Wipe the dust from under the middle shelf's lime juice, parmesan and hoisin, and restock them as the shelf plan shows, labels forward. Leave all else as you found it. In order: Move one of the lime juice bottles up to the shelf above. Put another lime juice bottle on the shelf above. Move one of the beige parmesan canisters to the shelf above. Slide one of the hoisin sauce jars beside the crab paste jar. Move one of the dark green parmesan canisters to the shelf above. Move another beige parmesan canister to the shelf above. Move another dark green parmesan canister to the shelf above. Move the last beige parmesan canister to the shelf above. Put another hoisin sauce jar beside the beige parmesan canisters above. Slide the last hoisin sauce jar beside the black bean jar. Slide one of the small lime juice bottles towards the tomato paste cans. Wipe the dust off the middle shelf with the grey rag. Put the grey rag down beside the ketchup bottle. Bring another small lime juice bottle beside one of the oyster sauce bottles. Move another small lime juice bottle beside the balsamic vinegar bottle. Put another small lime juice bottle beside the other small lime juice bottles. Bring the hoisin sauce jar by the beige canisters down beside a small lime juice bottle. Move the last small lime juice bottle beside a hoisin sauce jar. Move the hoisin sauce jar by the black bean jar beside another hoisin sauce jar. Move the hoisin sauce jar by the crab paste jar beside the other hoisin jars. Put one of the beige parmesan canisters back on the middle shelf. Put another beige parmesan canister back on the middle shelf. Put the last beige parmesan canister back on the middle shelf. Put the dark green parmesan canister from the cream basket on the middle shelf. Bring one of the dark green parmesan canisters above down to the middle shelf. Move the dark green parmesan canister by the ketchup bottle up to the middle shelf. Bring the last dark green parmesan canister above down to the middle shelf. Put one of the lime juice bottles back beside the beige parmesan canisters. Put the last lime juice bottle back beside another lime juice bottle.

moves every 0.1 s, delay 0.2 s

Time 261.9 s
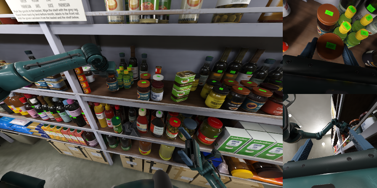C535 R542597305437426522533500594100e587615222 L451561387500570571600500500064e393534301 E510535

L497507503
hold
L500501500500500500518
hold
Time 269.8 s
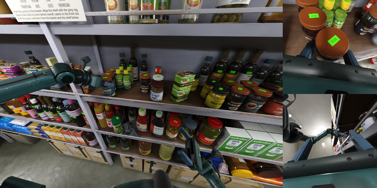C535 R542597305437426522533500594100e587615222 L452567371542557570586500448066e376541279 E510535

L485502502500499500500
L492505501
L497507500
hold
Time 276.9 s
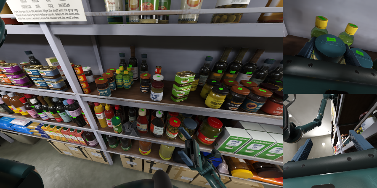C535 R542597305437426522533500594100e587615222 L472454386518521596598500482070e422497302 E510535

hold
hold
L503500493
L506501486e494497495
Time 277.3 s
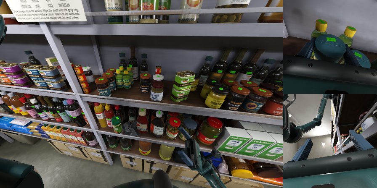C535 R542597305437426522533500594100e587615222 L472454386518521596598500482070e422497302 E510535

L509500478
L510499472500499500500
L509497466500500500500
L507496463
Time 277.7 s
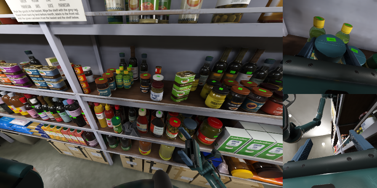C535 R542597305437426522533500594100e587615222 L476455379517521596598500482070e420496300 E510535

L504494464500502500500
L502494467500502500500
L500495468500502500500
L498497466500503500500
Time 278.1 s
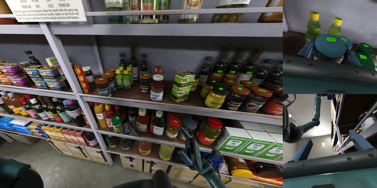C535 R542597305437426522533500594100e587615222 L478453364519521596598500481070e416494296 E510535

L496499464500504500500
L496502465500505500500e484500489
L496507472500505500500
L497513479500504500500
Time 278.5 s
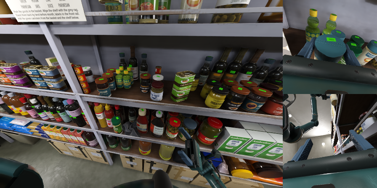C535 R542597305437426522533500594100e587615222 L477452348524520595597500476070e410494292 E510535

L497521485500504500500
L497529489500505500500
L497536493500506500500
L498543496499507501500
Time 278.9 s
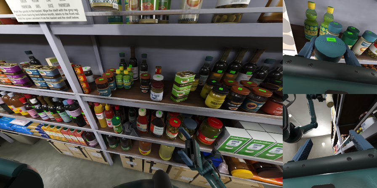C535 R542597305437426522533500594100e587615222 L476461339531520593595500468070e402499291 E510535

L499546499499507500500
L499546501500507500500e475530494
L500544503500507500500
L501541505500506500500
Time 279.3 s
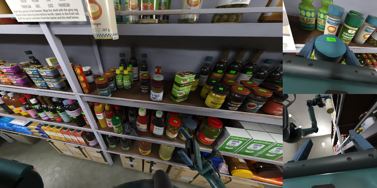C535 R542597305437426522533500594100e587615222 L475479338540520590591500459070e391513290 E510535

L501535507500505500500
L501530507499505501500
L502532509499505501500
L503536513500505500500
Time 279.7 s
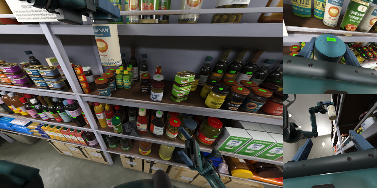C535 R542597305437426522533500594100e587615222 L475496340548520586587500451070e384524288 E510535

L504540518500506499500
L505543521500506500500
L506543524500506500500
L507542527500505500500e499513501
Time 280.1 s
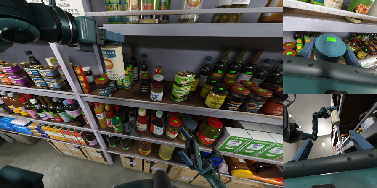C535 R542597305437426522533500594100e587615222 L477516349556520581582500443070e380533285 E510535

L508540530500504500500
L510536533500504500500
L512529537500503500500
L513522540500502500500
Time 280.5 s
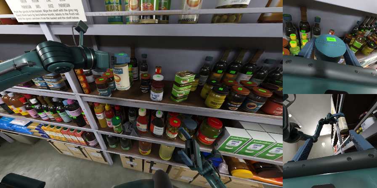C535 R542597305437426522533500594100e587615222 L481532360561520577578500438070e382539288 E510535

L514510541
L515500540500499500500
L513494532500498500500
L509493523
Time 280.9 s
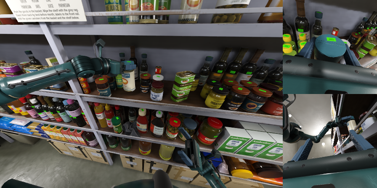C535 R542597305437426522533500594100e587615222 L486540378563521575577500436070e390541299 E510535

L504494512
L501496504
hold
hold
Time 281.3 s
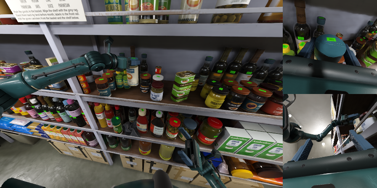C535 R542597305437426522533500594100e587615222 L489539386562521576578500437070e395540303 E510535

hold
hold
L500498499
hold
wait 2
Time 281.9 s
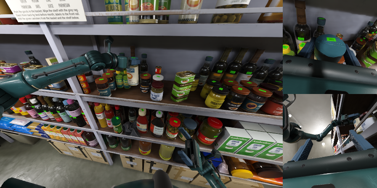C535 R542597305437426522533500594100e587615222 L490539386562521576578500437070e395540303 E510535

L501498507500499500500
L503497514500498500500
L505496517500498500500
L506496516500498500500
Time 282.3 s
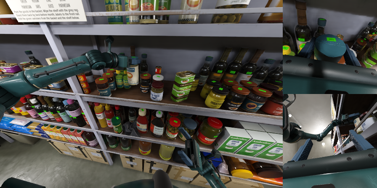C535 R542597305437426522533500594100e587615222 L490538389561521577578500438070e397539304 E510535

L505496515500498500500
L505497516500498499500
L507498519500497499500
L509499522500496500500
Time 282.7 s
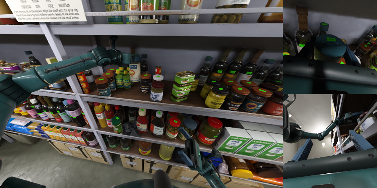C535 R542597305437426522533500594100e587615222 L493537398558521579581499441070e402538308 E510535

L509502522500494500500
L508507519501492500500
L505512512500490500500
L503513506500488500500
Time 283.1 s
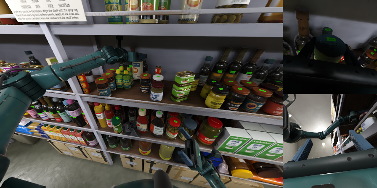C535 R542597305437426522533500594100e587615222 L496538406551521583585500448070e411540313 E510535

L500515501500488500500
L498516496500488500500
L495516493500487500500
L493514492500487500500
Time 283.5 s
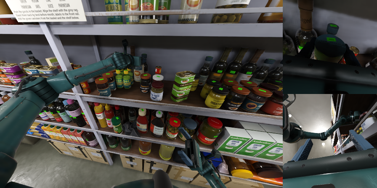C535 R542597305437426522533500594100e587615222 L496545407535521591593500464070e416546316 E510535

L492512493500489500500
L493511494500491500500
L495511496500494500500
L498510498
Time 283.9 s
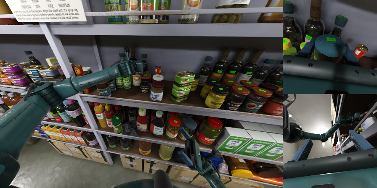C535 R542597305437426522533500594100e587615222 L493551404519520596598500481070e418550316 E510535

L499505499500499500500
L500501500500500500510
hold
hold
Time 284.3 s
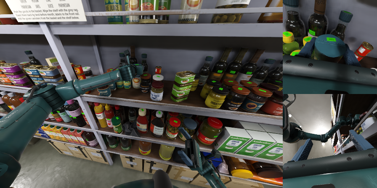C535 R542597305437426522533500594100e587615222 L493554404517520596599500483070e418552316 E510535

hold
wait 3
L500501500
L499502500
hold
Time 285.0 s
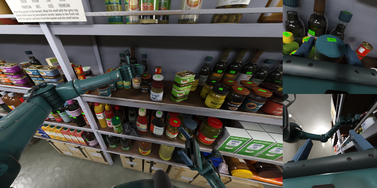C535 R542597305437426522533500594100e587615222 L493554404517521596598500483080e418552316 E510535

hold
hold
L499497494
L498495486
L498492482
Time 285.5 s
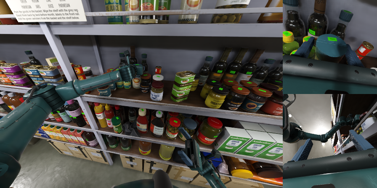C535 R542597305437426522533500594100e587615222 L492554403517521596599500483080e417552316 E510535

L497491480
L497488474500499500500
L496484467
L495477461
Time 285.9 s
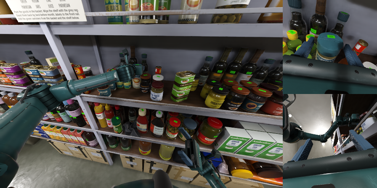C535 R542597305437426522533500594100e587615222 L491550395517521596599500483080e413550314 E510535

L493472458e488483495
L493469457
L493467458
L492464460
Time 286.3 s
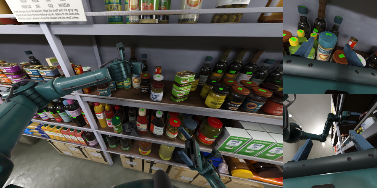C535 R542596305437426522533500594100e588615222 L489539377516520597599499484080e408543312 E510535

L492463462500500501500
L492461463
L491460465500501500500
L491458468501501500500
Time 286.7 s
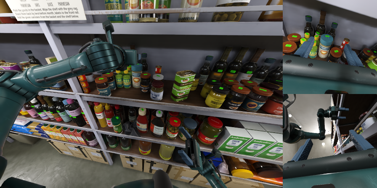C535 R542596305437426522533500594100e588615222 L486523360516520597599500483080e406534310 E510535

L491456472
L493456478501500500500
L494459485502500500500
L496464492502501500500
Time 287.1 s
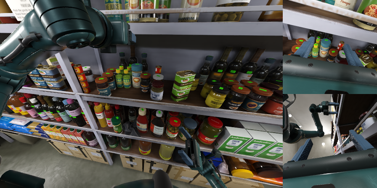C535 R542596305437426522533500594100e588615222 L481502345517519597598500482080e406523308 E510535

L497466498
L499465503502501499500
L500462506
L501456512502501500500
